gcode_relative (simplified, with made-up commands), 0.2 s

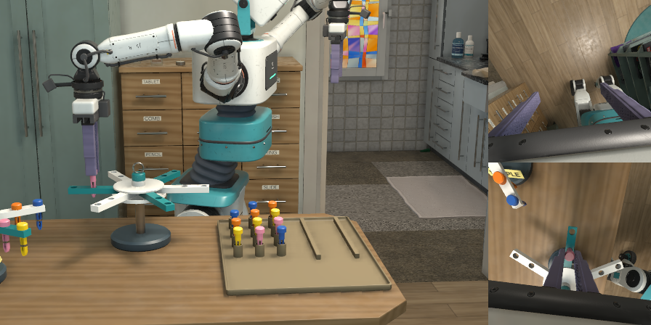R -168 -606 177, 0 0 -100, -20 98 0, 19. L 320 190 291, 0 0 -100, 0 -100 0, 128. Base. Camera 495 -2139 620, -19 95 -25, 98 20 0

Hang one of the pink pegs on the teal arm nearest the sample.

T1 G91 G1 X0.0 Y0.0 Z-17.8 A0.0 B0.0 C0.0 S0.0
